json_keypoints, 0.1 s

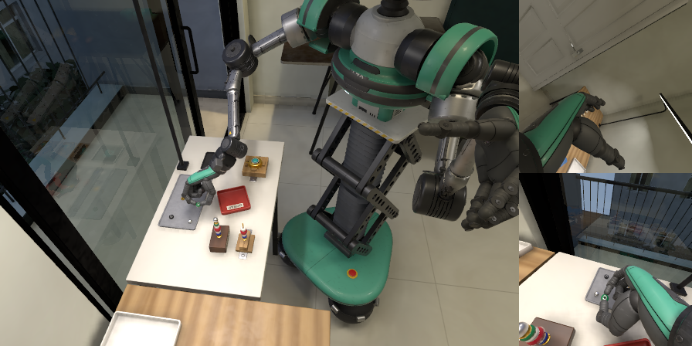R 580 -167 64, 37 31 -88, 65 -76 1, 3, tips 18 33 106, 18 58 109, 6 43 69, -10 41 61, -21 40 55. L 477 416 612, 95 -30 6, -30 -90 31, 96, tips 15 12 123, 21 -106 124, 4 -106 125, -13 -107 122, -28 -104 102. Camera 821 504 912, -41 -56 -72, -78 62 -4
{"right": {"points": [535.0, -203.8, 169.5, 572.0, -157.7, 64.4, 587.1, -175.3, 64.5], "thumb": [18.0, 32.7, 106.4], "index": [18.5, 58.5, 108.6], "middle": [6.4, 43.3, 68.9], "ring": [-9.6, 40.9, 60.7], "little": [-21.0, 40.2, 55.0]}, "left": {"points": [362.2, 452.1, 605.1, 459.0, 364.0, 630.3, 494.0, 468.6, 594.4], "thumb": [15.0, 12.0, 123.1], "index": [21.1, -105.6, 124.2], "middle": [4.0, -106.2, 125.3], "ring": [-12.6, -106.9, 121.5], "little": [-28.1, -104.4, 102.2]}}

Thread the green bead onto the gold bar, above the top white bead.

{"right": {"points": [514.0, -150.1, 185.5, 554.5, -108.3, 80.1, 566.2, -124.5, 80.0], "thumb": [17.7, 34.1, 105.2], "index": [18.5, 54.7, 106.9], "middle": [6.4, 43.3, 68.8], "ring": [-9.7, 40.4, 61.3], "little": [-20.6, 40.2, 55.0]}, "left": {"points": [362.3, 451.9, 604.6, 459.1, 363.8, 629.8, 494.2, 468.4, 593.9]}}
